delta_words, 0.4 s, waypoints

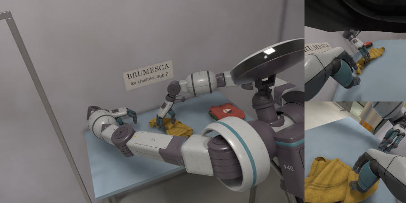R -26 978 1269, 15 99 6, -91 16 -39, 45, tips 21 25 153, 30 91 154, 6 91 154. L -261 932 1264, 46 87 16, -82 49 -30, 26, tips 22 -34 153, 30 -82 154, 6 -81 154. Base. Camera 1030, -7 53 85, 99 13 0

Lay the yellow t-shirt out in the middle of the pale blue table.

R left 1 down 7 away 4 tipaway 2 ccw 1 tipright 4 open 1t500500500i500500500 L down 1 close 1t500500500i500501500m500500500 B500500500
